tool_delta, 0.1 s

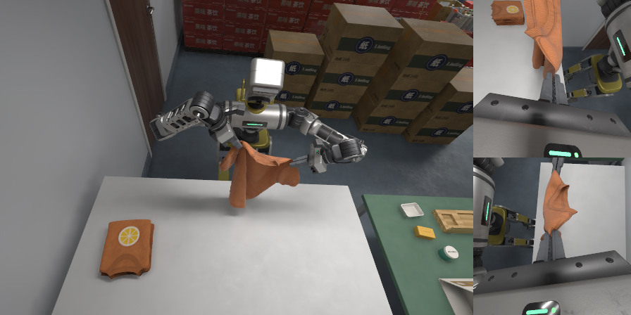R 66 626 552, 57 82 6, 27 -11 -96, 4. L 291 726 559, -71 68 16, 25 3 97, 3. Base. Camera 1892, 8 78 62, 100 -10 0

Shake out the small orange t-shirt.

R489504501494496504501 L507493488508491497502 B500500500
